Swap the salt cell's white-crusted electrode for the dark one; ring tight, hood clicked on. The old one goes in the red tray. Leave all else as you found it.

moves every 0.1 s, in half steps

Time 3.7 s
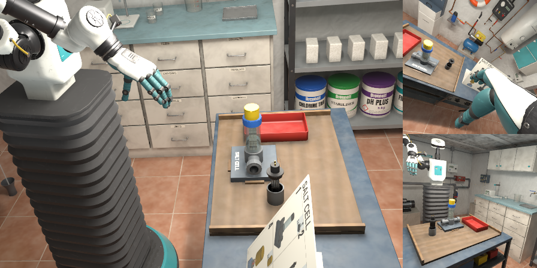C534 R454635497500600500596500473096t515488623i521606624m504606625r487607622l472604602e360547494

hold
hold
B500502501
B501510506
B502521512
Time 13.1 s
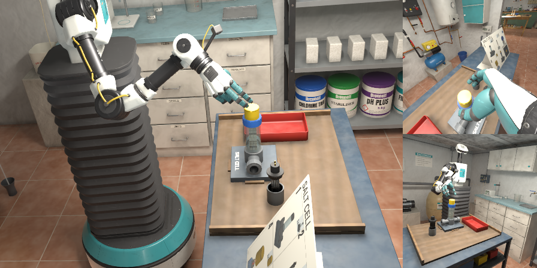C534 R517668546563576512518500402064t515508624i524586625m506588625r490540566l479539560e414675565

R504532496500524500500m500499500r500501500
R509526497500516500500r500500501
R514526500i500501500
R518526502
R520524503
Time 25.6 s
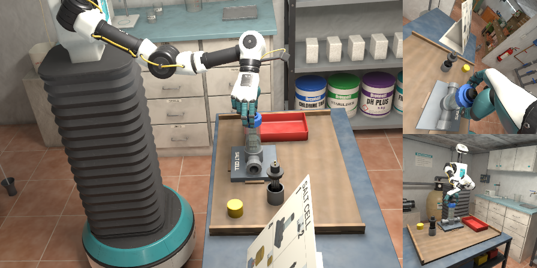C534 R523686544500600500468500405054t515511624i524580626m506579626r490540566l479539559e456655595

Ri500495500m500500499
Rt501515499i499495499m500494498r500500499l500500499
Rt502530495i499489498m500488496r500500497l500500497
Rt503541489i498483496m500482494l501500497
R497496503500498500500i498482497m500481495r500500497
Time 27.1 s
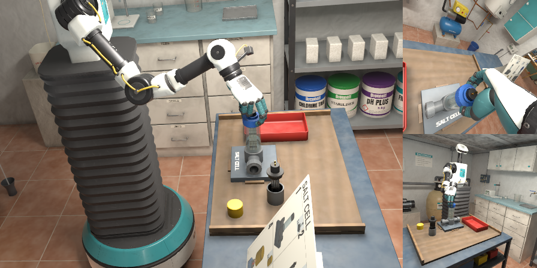C534 R523686544500600500574500432049t515514625i525578625m506578625r490541557l479541552e436672581

R497494503500386500500
R497496503500388500500
R496496501501392499500
R496496501503398500500
R497496500503404500500
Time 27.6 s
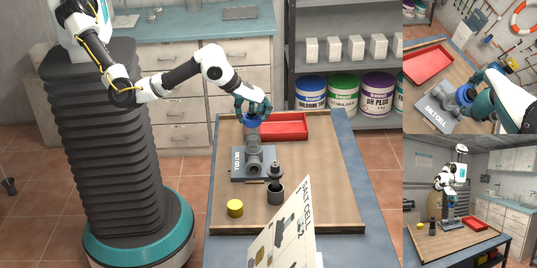C534 R523686544500600499597500523049t516514625i524579625m506578625r490542556l478542551e428664562

R497496500503406500500
R497494500500420500500
R497496500500432500500
R497496500501440501500
R496494501501446501500
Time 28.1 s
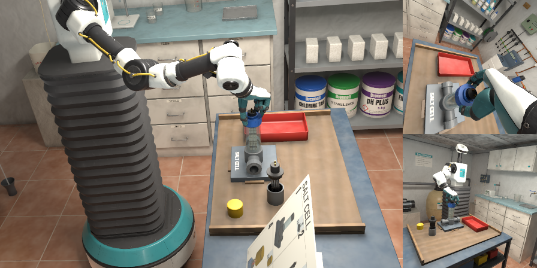C534 R523686544501600500562500578049t517514625i524579625m506578625r490542556l478542551e442650564

R496494501500466500500
R496494501500486500500
hold
Rt499539488i498479496r500501499
Rt499530493i498484497m500485496
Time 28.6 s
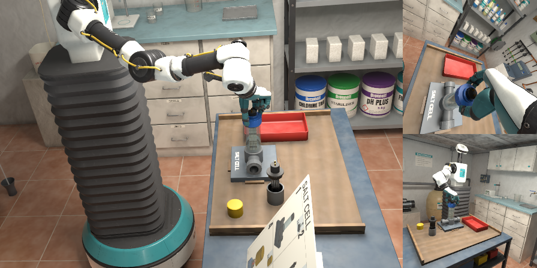C534 R523686544501600500553500585049t517514624i525579625m506578625r490542556l478542551e447644566

R496496501500502503500t499510499i499495500m500495499r500501500
R496496501500504503500t500499500i499501500m500501500r500499500
R496496501500510500500t500497500i500503500m500503500
R496496501500520500500t501495500i500505500m500504500
R494496500501540501500t499492500i499508500m500508500r500500503l500499504
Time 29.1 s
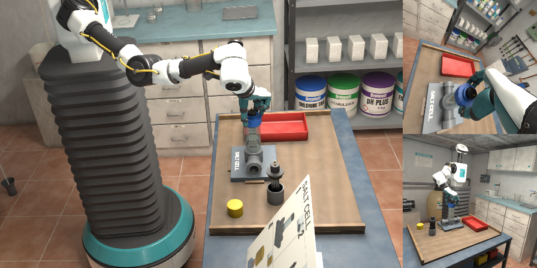C534 R523686544501600499562500579058t517510625i525584626m506582626r490542556l478542551e445647565

R494496503501558501500t498495500m500506500r500499504l500499503
R494498506500568500500t498498500i499501500m500503500r500499507l501498506
R497496506500578500500t499501500l500499503
R499496504500586500500t499502500i500497500r500500504l500500503
R499496504501596499500r500500502l500500502
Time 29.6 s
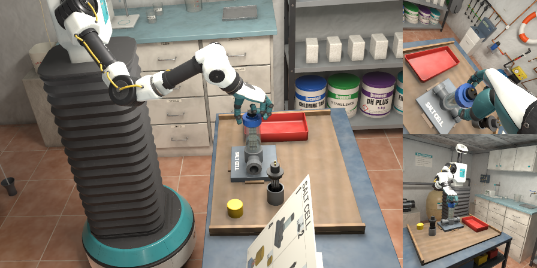C534 R523686544500600499598500520064t515507625i523586626m506587626r490541564l478540557e429661561

R499498504501600499500r500500502
R499498504500606500500r500500502
R500498503500610500500l501500501
R500496503500612500500
R500496503499612501500
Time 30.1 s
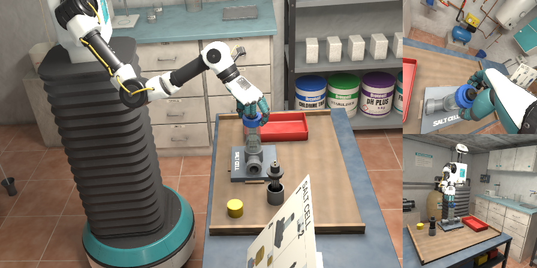C534 R523686544501600501571500430063t515508625i524586626m506586626r490541566l479540559e433672577

R499498504499610501500
R499498504500610503500
R497496503500606503500
R499496504500598503500
R496496504500588503500
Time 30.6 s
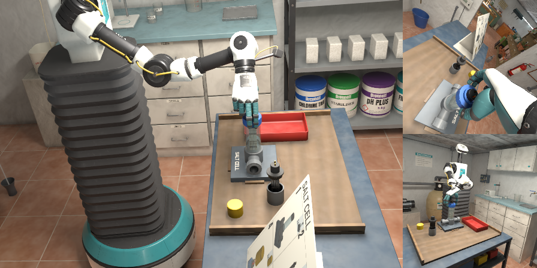C534 R523686544501600500485501401063t515508625i524586626m506586626r490541566l479540559e451662593

R496494504499556501500
R496494504499522501500
hold
hold
hold
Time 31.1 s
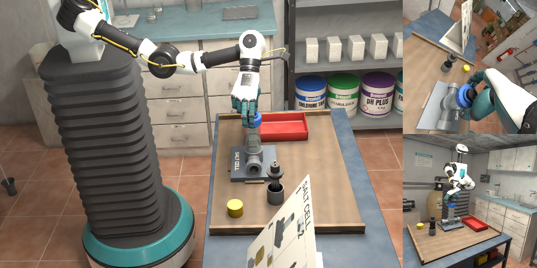C534 R523686544500600500468500405063t515508625i524586626m506586626r490541566l479540559e456655595

hold
hold
hold
R497498503
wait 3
Rt500509500i500496500m500495500
hold
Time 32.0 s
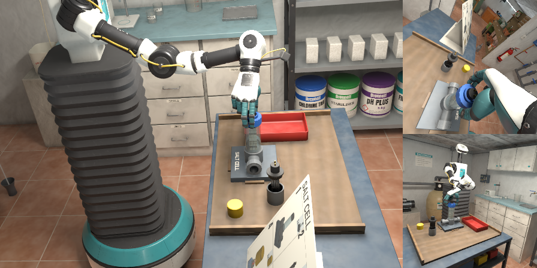C534 R523686544500600500469500405061t515509625i524585626m506586626r490541566l479540559e456655595

R499494501500498500500t500504500i500496500m500495500
R499494501500492500500t500498500i500495500m500495500
R497494500500464500500m500499500
R497496503500432500500t500500499i500500499
R497496503500412500500t501516498i500494499m500493498r500500499l500500499
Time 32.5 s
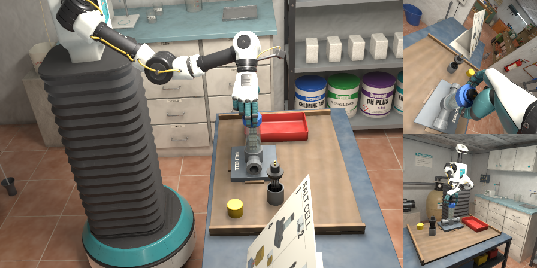C534 R523686544500600500494500400055t515511625i524580625m506581626r490541566l479540559e451662594

R497496503499400499500t502530494i499487498m500486496r500500497l500500497
R497496503499390499500t503539490i498481497m500481495
R497494500500386500500t502536490i498483497m500483495r500500497
R497494500500386500500t501535491i499481497m500481495r500500497l501501498
R499494501500388500500t500531493i499484498m500484496l501501498
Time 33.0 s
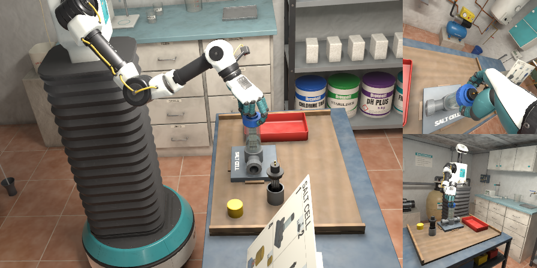C534 R523686545500600499579500439050t516514624i524579625m506579625r490540562l479540556e433672577

R499494501501388499500t500527494i499486498m500486497r500500497l501501498
R499496501501394499500t499522496i499489499m500489498r500500497l500500498
R497496500501396499500t499516498i499493500m500492499l500500498
R500494500503402500500t499512499i499494500m500493499r500501497l500500498
R500496500503408500500t499510499i499495499m500494499l500501498
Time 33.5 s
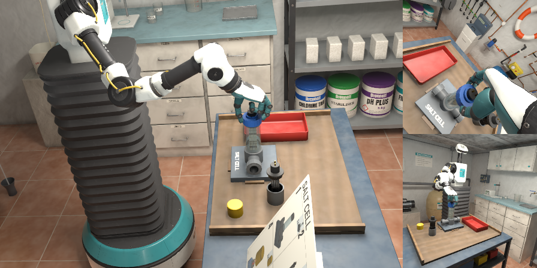C534 R523686545500600499598500522051t516514624i524579626m506580626r490540559l479541553e429662561

R500496500500418500500t499512499i499494499
R499496499500432500500t499518498i499493499m500492498r499501499
R499496499501440501500t499523496i499490499m500490498
R500496500501444501500t498525495i499488498m500488497r500502499
R499496501500464500500
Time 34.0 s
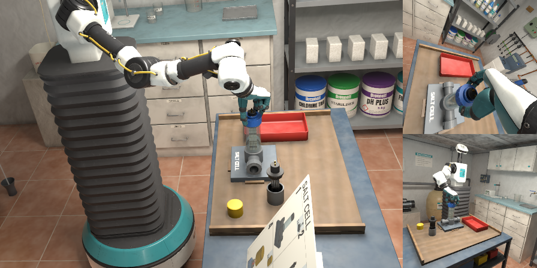C534 R523686544500600500559500581050t517513625i524579625m506579626r490542556l478542551e445647565

R497496503500486500500m500489497
Rt497523496i499489499
Rt497522497
Rt497517497i499492499m500492498
Rt499506499i499497499m500497499
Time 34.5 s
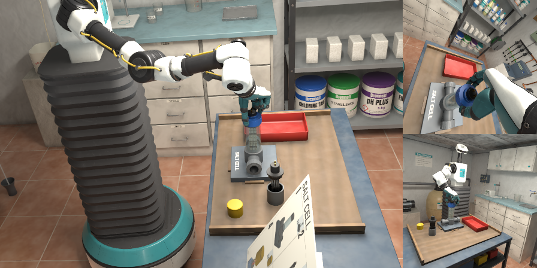C534 R523686544501600500553500585051t516513625i525579625m506579625r490543556l478542551e447644566

R499496501500504500500t500499500i500501500m500501500
R499496501500510500500t500497500i500503500m500503500
R499496501501518501500t500496500i500505500m500505500
R496496501501536501500t499495500i499506500m500506500r500500503l500499503
R496496501500556500500t499497500i499504500m500504500r500499504
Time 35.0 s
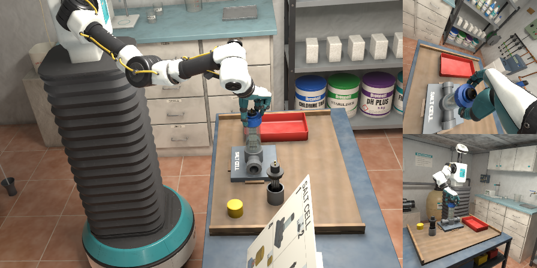C534 R524686544500600500565500576061t517509624i524584625m507584625r490543556l478541552e443649564

R494496506500566500500t499499500l501497504
R496494504500576500500r500498506l501499504
R499496504500588500500l500500503
R499498504501598499500t499500500r500499504l500500503
R499498504501600499500
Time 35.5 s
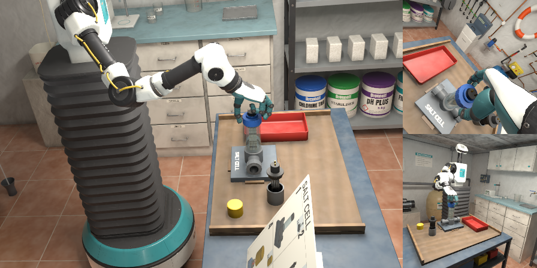C534 R523686544500600500599500513063t516507624i524586625m507586625r490541564l478540557e428664562

R500496503500604500500r500500502l500500502
R500496503500608500500
R500496503500612500500
R497498503499610501500
R499498504499612501500r500499500
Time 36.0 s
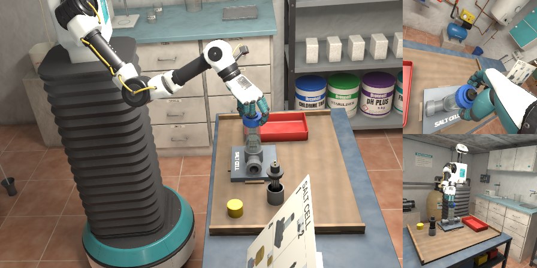C534 R523685544501600500566500425064t515507624i524586625m507586625r490541566l478540559e436672581

R499498504500612503500
R499496504500608503500
R497496503500598503500
R497496503500590503500
R496494504499560501500
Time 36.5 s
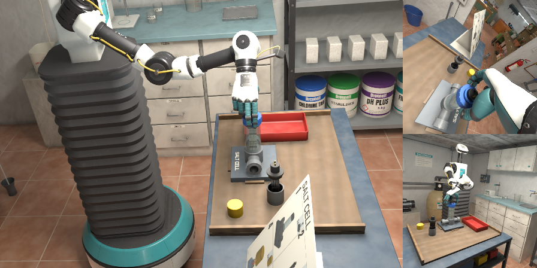C534 R523686544501600500479501402064t515507624i524586625m507586625r490540566l478540559e454658594

R496494504499526501500
hold
hold
R497496503500498500500t500504500i500496500m500496500
Rt500505500i500495500m500495500
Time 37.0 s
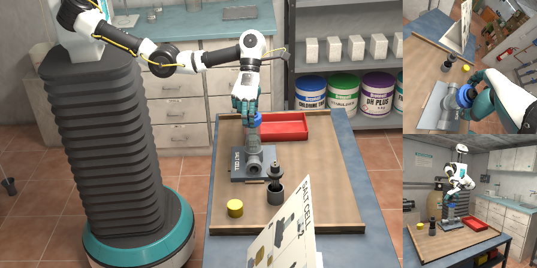C534 R523685544500600500468500405062t515508624i524585625m507585625r490540566l478540559e456654595

R499496504500498500500t500505500i500495500m500495500
R497496503500490500500t500504500i500495500m500495500
R497496503500462500500t500504500i500495500m500499500
R499496501500432500500t500499500i500499500
R497496503500412500500t500514498i499494499m500493498r500501499l501500499
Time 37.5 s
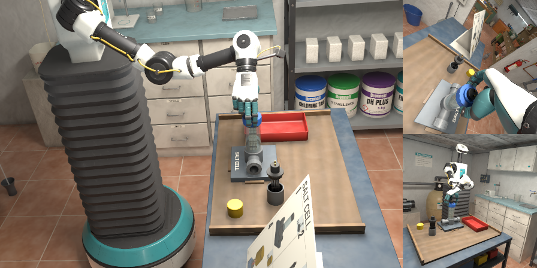C534 R523685544500600500494500400054t516512624i524580625m506582626r490540566l478540559e451662594

R496496501500400500500t501529494i499487498m499486496r500500497l501500497
R496496501500392500500t502539489i498481497m499481495
R497494500499388499500t502536490i499482497m499483495r500500497
R497494500499388499500t501535491i499482497m500482496r500500497l500500498
R497494500500388500500t500532493i499484498m500485497l500500498
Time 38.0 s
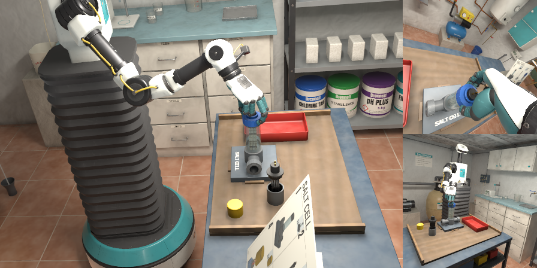C534 R523685545500600499579500439049t517515624i524579625m506579625r491540562l479540556e433672577

R499494499500388500500t499527494i499486498m500487497r500500497l500501498
R500496500501394499500t499521496i499489499m500489498r500500497l501501498
R499496499503398500500t498515498i499493499m500493499l500501498
R499496499503402500500t498511499i499495500m500495499r499501497l500501498
R499496499501406499500t498511499l500500498
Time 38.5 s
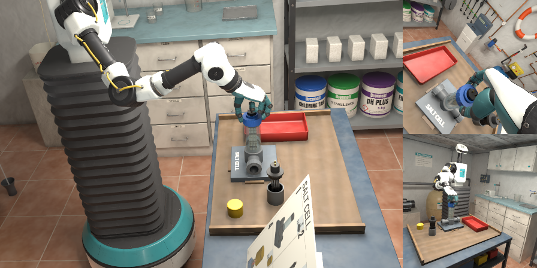C534 R523685545500600499595500531051t516513624i524579625m506580625r490540558l479541553e430661561

R499496499501418499500t498514499i499494500m500494499l500501498
R499496499501432501500t499521497i499491499m500491498r500502499
R500496500501440501500t499525495i499488498m500489497
R500496500500444500500t498525495m500488497
R499496501500464500500
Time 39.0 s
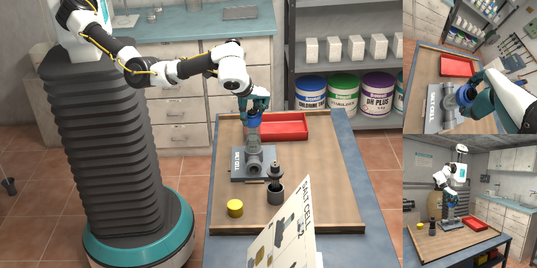C534 R523685544501600500559500581050t517514624i524579626m507579625r490542556l478542551e445647565

Rt497523495
Rt497522496m499489498
R499496501500500500500
Rt497521496i499490498m500490498
hold
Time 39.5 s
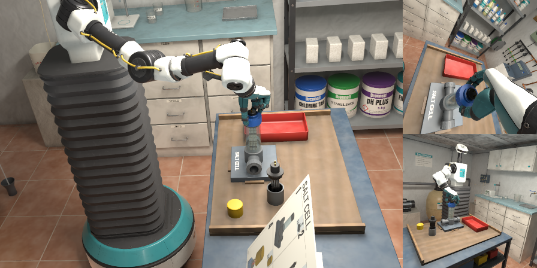C534 R523685545501600500553500585050t517514624i524579625m506579625r490542556l478542551e447644566

Rt497516498i499492499m500493499
Rt499505500i499497500m499497500
R499496501500504500500t500499500i500501500m499501500
R499496501501510501500t500497500i500503500m500503500
R499496501501520501500t500496500i500505500m500505500
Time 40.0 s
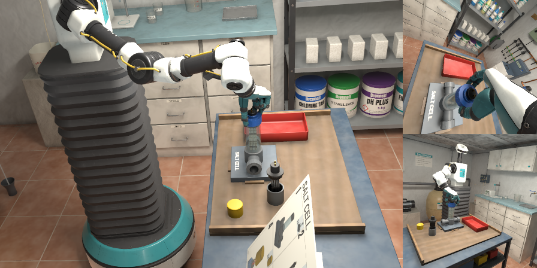C534 R523685544501600500557500582056t517511624i525581625m507582626r490542556l478542551e446645566

R499496501500540500500t499495500i499506500m500506500r500500503l500498504
R496496501499558501500t499496500i499504500m500504500r500499504l500499503
R493494504500568500500t499499500r500500505l501498506
R496494504501578499500r500499504l500500503
R497498506501588499500t499501500r500500503l500500503
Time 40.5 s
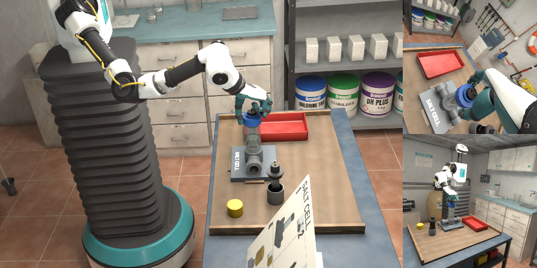C534 R523685544500600499593500537064t516507625i524586625m507586626r490542562l478540557e432659561

R499498504501596499500l500500502
R499498504500602500500r500500502
R500496503500606500500
R500496503500608500500l500500501
R500496503500610500500r500499501
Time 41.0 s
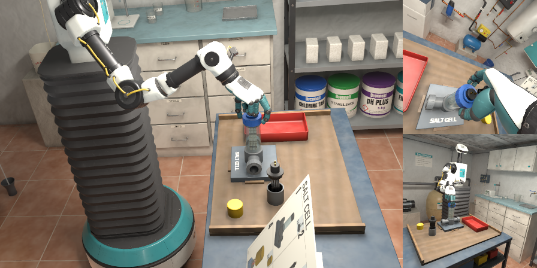C534 R523685544501600500584499446063t515508625i524586625m507586626r490541564l478540559e430671572

R500498503499610501500r500499501
R499498504500612503500r500499501l501499501
R499496504500612503500
R497496503499608501500r500500501
R497496503499600501500
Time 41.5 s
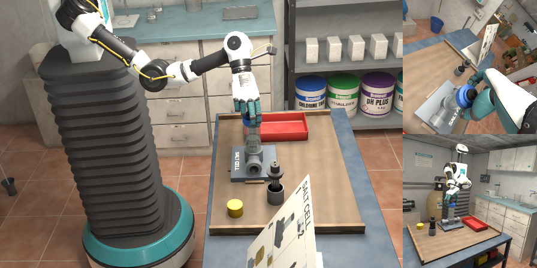C534 R523685544501600500501500400063t515508625i524586625m507586626r490540566l479539560e448665592

R497496503500588503500
R497494506500556503500
R496494504499522501500
hold
hold
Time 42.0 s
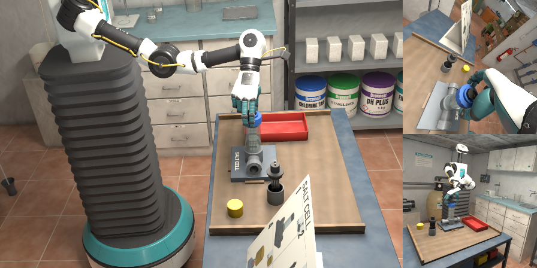C534 R523685544500600499468499405063t515508625i524586625m507586626r490540566l479539560e456655595

hold
hold
Rt500504500i500495500m500495500
hold
R497496503500498500500t500504500i500495500m500495500
R497496503500490500500t500504500i500495500m500495500
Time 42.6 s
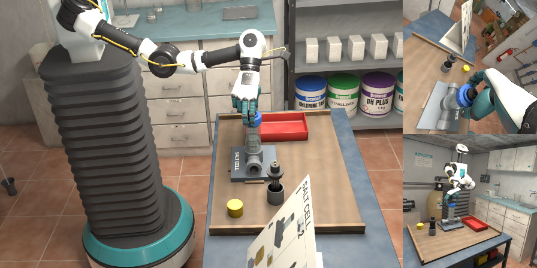C534 R523685544500600499469499405056t515511625i524581625m507582626r490540566l479539560e456655595

R499496501500462500500t500504500m500499500
R499496501500430500500t499500500i500499500
R497496503500408500500t500514498i499494499m500493498r500500499l500500499
R496496501500396500500t501529494i499487498m499485496r500500497l500500497
R496496501500390500500t502539489i499481496m499481494l501500497
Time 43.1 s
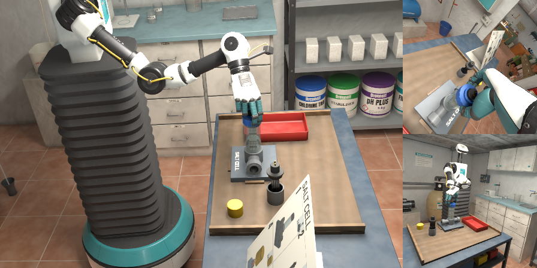C534 R523685545500600500532500405051t516514624i523579625m506580625r490540565l479539559e444668589

R497494500500388500500t502536490i499482497m499483495r500500497
R497494500500386500500t501534491i498482497m500482495r500500497l501501497
R497494500501386499500t500531493i498484498m500484496
R497494500501390499500t499526495i499486498m500486497r500500497
R497494500501396499500t499521496i499489499m500489498r500500497l500500498
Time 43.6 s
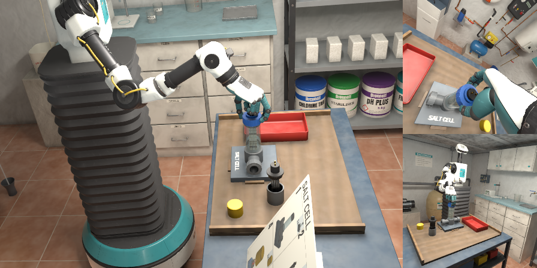C534 R523685545500600499597500478050t516514624i524579625m506579625r490540561l479540555e428669568

R500494500501398499500t498514498i499492499m500492499l500500498
R500494500501402499500t498511499i499494500m500493499r500501497l500500498
R499494499501408499500l500501498
R499496499501418501500t498516498i500493500m500493499
R499496499501432501500t499522497i499490499m500490498r499501499
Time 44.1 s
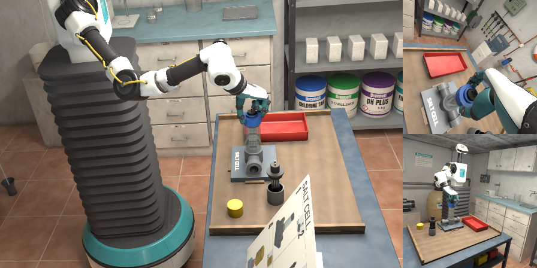C534 R523685545500600499581500559051t516513625i524579626m506579625r491541557l479541552e436656562

R499496499500440500500t498523496i499489498m500489498l500501499
R500496500500446500500r499501499
R499496501500468500500t497521496r500502499
R499494501500488500500
hold
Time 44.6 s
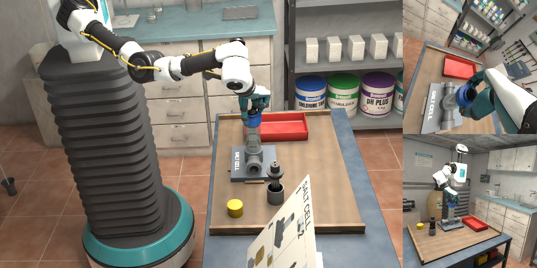C534 R523685545501600500554500584050t517513625i524578625m507579626r490543556l478542551e447645566

Rt497520497i499490499m500490498
Rt498514498i499493499m500493498
Rt499504500i500498500m500498500
R499496501501504501500t500499500i500501500m500501500
R499496501501510501500t500497500i500503500m500503500
R499496501499522501500t499495500i500505500m500506500
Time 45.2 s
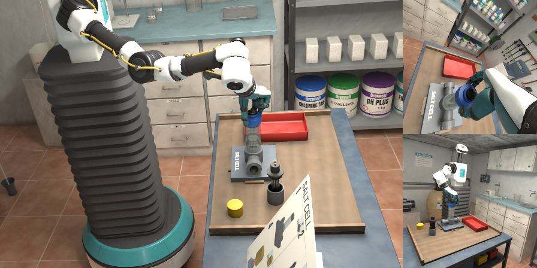C534 R523685544501600500556500583055t517511625i525580625m507581626r490543556l478542551e446645566

R497496500499542501500t498495500i499507500m499506500r500499502l500499501
R496496501500560500500t498497500i499504500m499504500r500498506l500498505
R494496506501568499500r500498504l500499504
R494496506501578499500t499501500r500498507l501499506
R499496504500590500500m500499500
